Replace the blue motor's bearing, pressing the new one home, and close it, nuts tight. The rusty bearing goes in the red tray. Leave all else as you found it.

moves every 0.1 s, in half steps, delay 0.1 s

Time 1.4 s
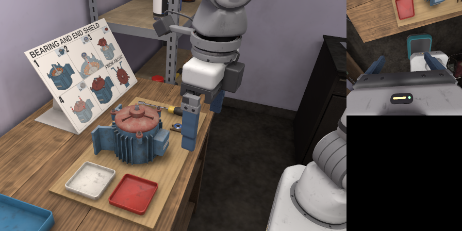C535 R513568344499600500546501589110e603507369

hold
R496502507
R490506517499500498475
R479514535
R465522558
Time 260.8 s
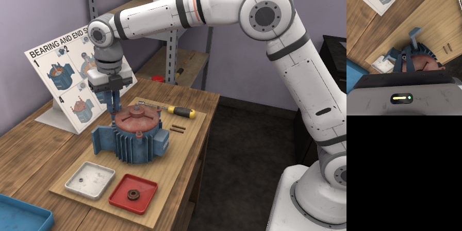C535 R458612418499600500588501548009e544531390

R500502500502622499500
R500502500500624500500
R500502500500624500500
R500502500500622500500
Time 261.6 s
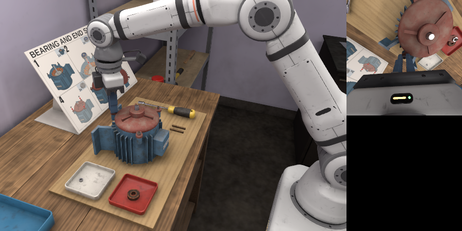C535 R458612418500600500530500405009e543531390

R500502500500554500510
R500502500500526500505
hold
hold
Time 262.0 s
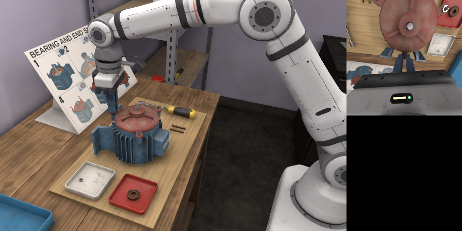C535 R458612418500600500485500401013e543531390

hold
hold
R500498500500494500500
R500498500500470500500
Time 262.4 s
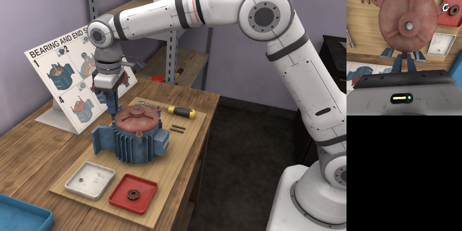C535 R458612418500600500485500401014e543531390

R500498500500440500500
R500500500500410500500
R500500500498390501500
R502500499498380501500
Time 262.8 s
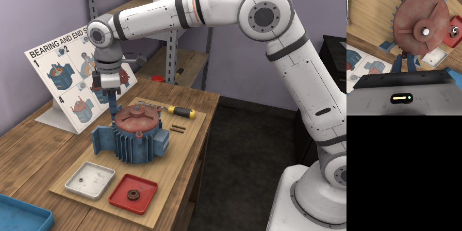C535 R458612418500600500534500406014e543531390

R500500500498378501500
R500498500500378500500
R500500500500378500500
R502500499498378501500
